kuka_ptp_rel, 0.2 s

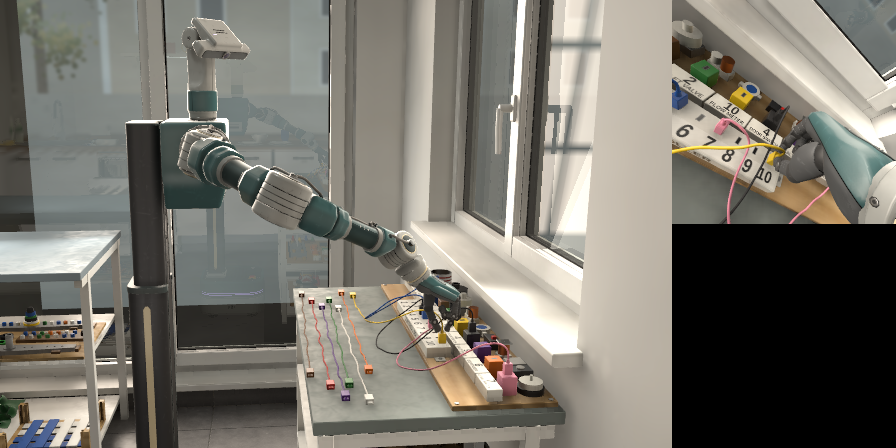R joints 72 61 -99 89 45 -34 55, 610 -314 878, 6 0 -100, 100 -1 6, 0, tips 15 35 124, 16 58 125, 6 44 74, -10 41 66, -21 39 59. Torso joints 766. Base. Camera 187 -1806 1434, 11 97 -20, 99 -11 1

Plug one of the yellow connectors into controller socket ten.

PTP_REL {A1 -0.22, A2 -0.09, A3 0.03, A4 -0.15, A5 -0.21, A6 0.15, A7 0.15}
GRIP(0.0)
SET_thumb({thumb_x 0.1, thumb_y 3.8, thumb_z -1.4})
SET_index({index_x 0.6, index_y -5.1, index_z -1.4})
SET_ring({ring_x 0.0, ring_y 0.0, ring_z -1.1})
SET_little({little_x -0.1, little_y 0.5, little_z -1.0})
